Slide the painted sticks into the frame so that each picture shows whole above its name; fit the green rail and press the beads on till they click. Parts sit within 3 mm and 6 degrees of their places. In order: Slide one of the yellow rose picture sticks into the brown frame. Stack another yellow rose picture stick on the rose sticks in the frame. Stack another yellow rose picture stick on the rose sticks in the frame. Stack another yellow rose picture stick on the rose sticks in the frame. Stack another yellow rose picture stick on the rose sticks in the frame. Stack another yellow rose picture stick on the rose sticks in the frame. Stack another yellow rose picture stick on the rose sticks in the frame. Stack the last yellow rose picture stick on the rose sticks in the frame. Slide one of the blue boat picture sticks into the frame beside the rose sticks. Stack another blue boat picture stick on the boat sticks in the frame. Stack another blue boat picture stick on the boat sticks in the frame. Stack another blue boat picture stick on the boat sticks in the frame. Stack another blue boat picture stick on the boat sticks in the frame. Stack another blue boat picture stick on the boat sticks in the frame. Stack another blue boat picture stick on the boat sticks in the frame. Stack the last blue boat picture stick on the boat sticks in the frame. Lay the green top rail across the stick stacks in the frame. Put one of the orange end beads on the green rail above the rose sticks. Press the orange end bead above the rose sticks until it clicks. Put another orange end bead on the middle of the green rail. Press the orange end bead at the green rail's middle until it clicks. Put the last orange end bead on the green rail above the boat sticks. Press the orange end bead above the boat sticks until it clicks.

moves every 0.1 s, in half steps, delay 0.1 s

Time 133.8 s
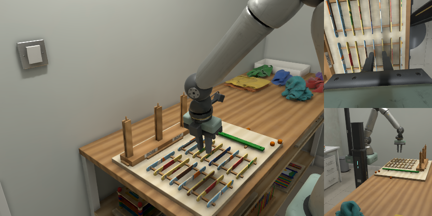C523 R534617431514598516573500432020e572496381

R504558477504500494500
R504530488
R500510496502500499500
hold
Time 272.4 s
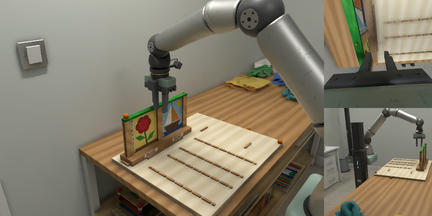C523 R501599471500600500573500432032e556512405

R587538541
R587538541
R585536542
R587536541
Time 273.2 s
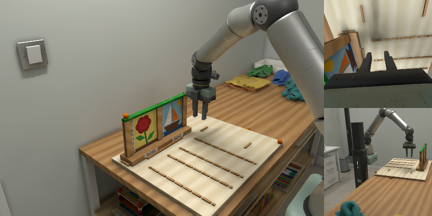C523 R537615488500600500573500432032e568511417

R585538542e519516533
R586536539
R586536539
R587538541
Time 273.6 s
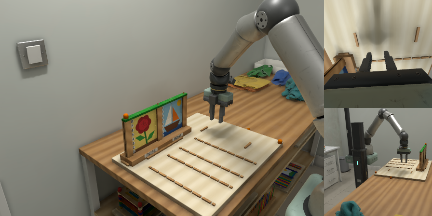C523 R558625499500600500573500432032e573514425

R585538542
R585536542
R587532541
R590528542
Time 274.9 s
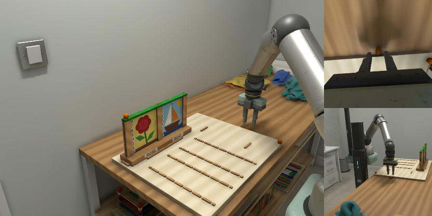C523 R598638518500600500573500432032e592527444

Re450512498
Re447516497
Re448520499
Re448522499
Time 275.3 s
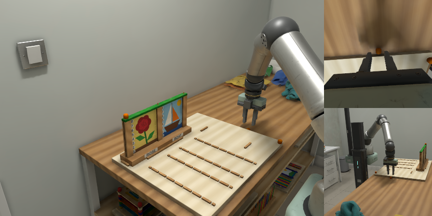C523 R597638518500600500573500432032e584529444

Re448526499
Re445532498
Re446536500
Re452538499
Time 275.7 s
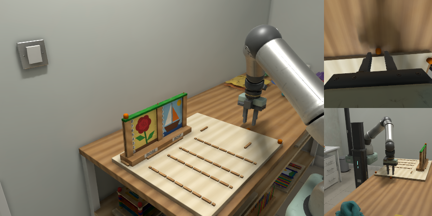C523 R598638518500600500573500432032e572535443

R500502500494500507500
R500504500484500515500
R503508501478502521500
R499512498475502525500
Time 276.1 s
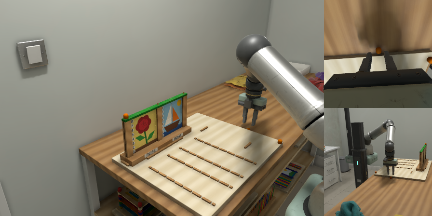C523 R597638518495600494573500432032e569541445

R499512498473502525500
R500512500473502525500
R500514500473500525500
R499512498473500525500
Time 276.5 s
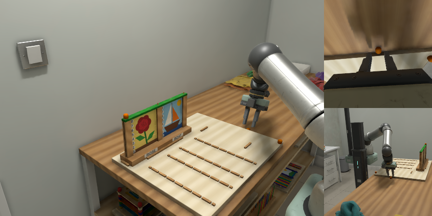C523 R597641518476594475572500431032e582550454

R499512498474502527500
R500512500474502527500
R500512500475502525500e558582522
R499510498478502521500e545582517
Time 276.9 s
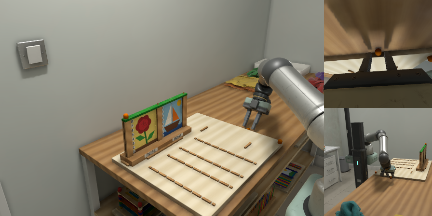C523 R597643517461582459572500431032e597564462

R499508498486500514500e530556505
R502508499
hold
hold
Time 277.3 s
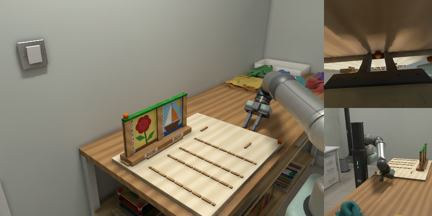C523 R597645517451571449572500430032e604576464

R500500500500500500468
hold
hold
hold
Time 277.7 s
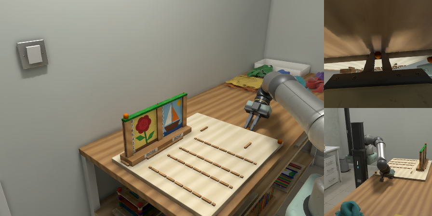C523 R597645517451571449572500430017e604577464

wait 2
R500474500503502497500
R498448501506502493500e490430491
R484430498516500485500e468388478
R469424491522498479500
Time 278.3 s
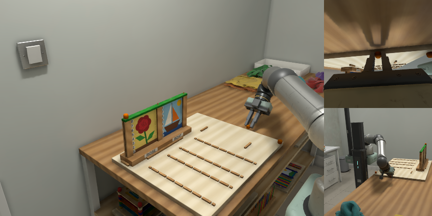C523 R597640517452573451571500430016e603569463

R449426484525498475500
R440436483525498475500
R433444481524498473500
R427450479526500473500
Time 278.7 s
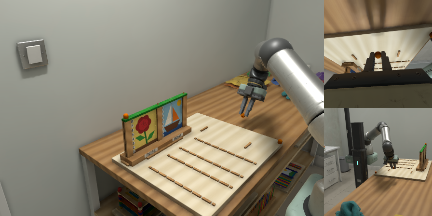C523 R589626515464586464571501430016e586542452

R425454478527500475500
R425456478525498475500
R422458477525498475500e425454418
R420462477525500475500
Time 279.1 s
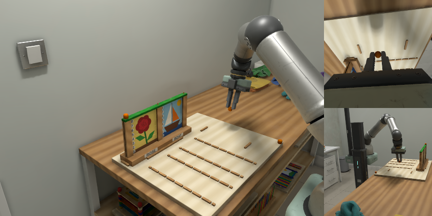C523 R571614509484597484572501431016e569526434

R420464476525500475500
R420466477525500475500
R418466476527500475500
R418468476527500475500e435504420
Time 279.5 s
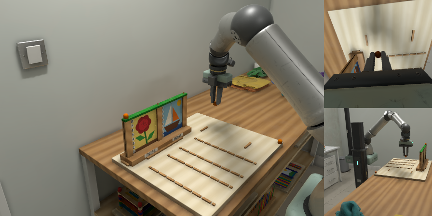C523 R555606505500600501572501431016e554519416

R417468474525498475500e434516425
R415472475525498475500
R415472475525500475500
R414474473525500475500
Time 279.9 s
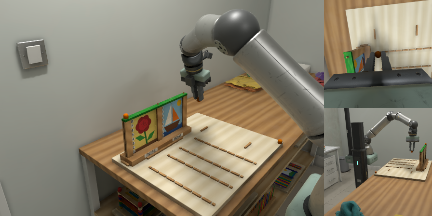C523 R534598498521595523573501432016e540522399

R415478475527500475500
R415480475527500475500e441562448
R413482474525500475500e446570455
R414484473523500476500
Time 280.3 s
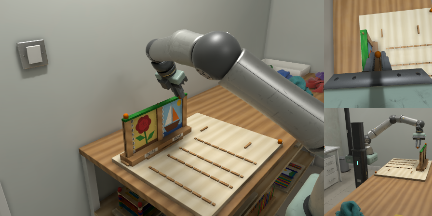C523 R515593493538583541573500432016e528532386

R427492477517500483500
R443498481510500492500
R470502490503498497500
R490502497
